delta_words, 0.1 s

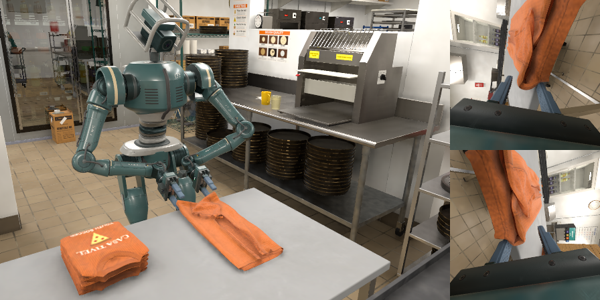R -163 646 1270, 54 31 -79, 18 -95 -25, 52. L -40 649 1360, 53 32 -78, -17 95 27, 52. Base. Camera 675, 1 32 95, 100 -2 0

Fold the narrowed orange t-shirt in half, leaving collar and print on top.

R left 1 up 6 away 1 tipaway 0 close 8 L left 1 up 7 away 1 tipaway 0 close 8 B500500500
